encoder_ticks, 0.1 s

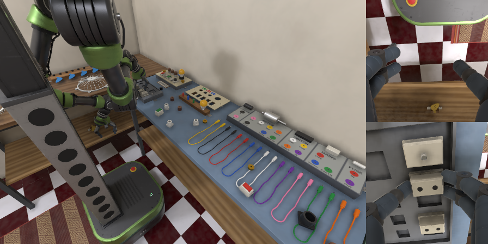R joints -63 22 85 -34 -88 -121, 387 234 842, -3 0 -100, -100 1 3, 35, tips 0 -26 145, 12 26 146, -12 26 146. L joints 0 -41 104 -5 -103 -6, 93 230 625, 0 0 -100, -99 12 0, 69, tips 0 44 145, 12 -42 147, -12 -42 147. Torso joints 600. Base. Camera -30 -709 1413, 48 58 -65, 77 -64 0
1333,2294,3016,1662,1052,670,35,0,-26,145,12,26,146,-12,26,146,2045,1587,3236,1996,875,1979,69,0,44,145,12,-42,147,-12,-42,147,600,0,0,2048

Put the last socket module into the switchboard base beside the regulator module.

1333,2294,3015,1662,1053,670,39,0,-29,145,12,28,146,-12,29,146,2045,1587,3236,1996,875,1979,70,0,45,145,12,-43,147,-12,-43,147,600,0,0,2048
